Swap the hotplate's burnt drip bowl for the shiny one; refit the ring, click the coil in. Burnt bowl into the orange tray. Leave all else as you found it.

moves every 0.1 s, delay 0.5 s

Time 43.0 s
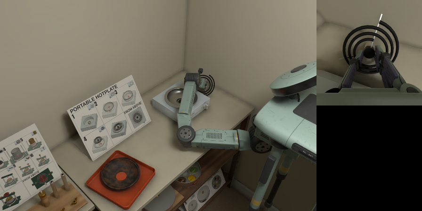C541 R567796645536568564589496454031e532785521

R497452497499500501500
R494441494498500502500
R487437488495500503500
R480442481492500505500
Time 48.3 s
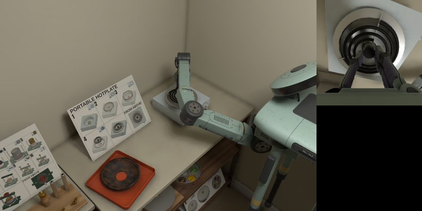C541 R531786611500600500588500452031e536745523

R500489500
R502477499502500499500
R508466493509499496500
R514463486516498492500
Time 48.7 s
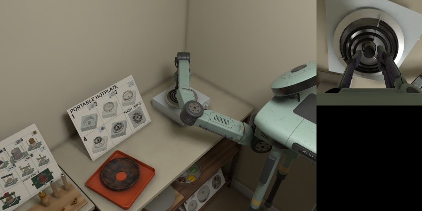C541 R531786611500600500588500452042e536745523

R518464481522498489500
R520468479525498488500
R521471478526498487500
R521473478525498486500
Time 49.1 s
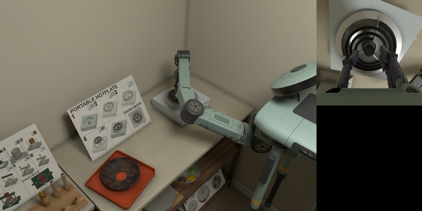C541 R531781611501600501588500452060e537743523

R521475478525498486500
R520477480524498488500
R516481483520498490500
R512486488514499492500
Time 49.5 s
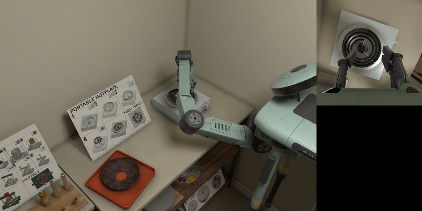C541 R538766604513595529589502454070e534746504

R506493494507500495500
hold
hold
hold
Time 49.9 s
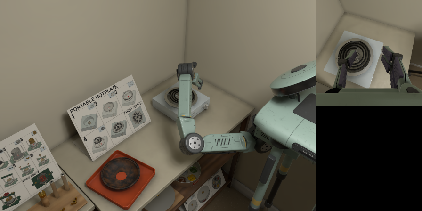C541 R547756595527575560591502458070e534761484

hold
hold
hold
hold
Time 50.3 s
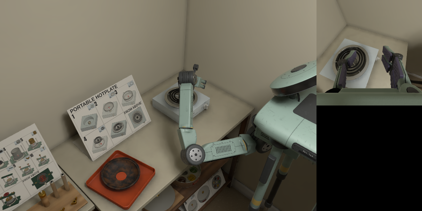C541 R550752592531565570591500459070e535769479

hold
hold
hold
hold
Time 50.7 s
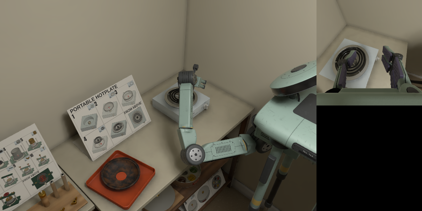C541 R550752592531565570591500459070e535769479

hold
hold
hold
hold
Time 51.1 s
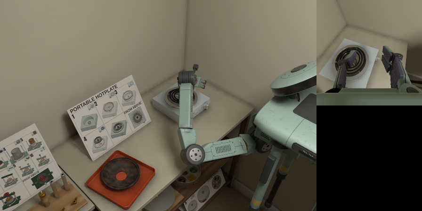C541 R550752592531565570591500459070e535769479

done
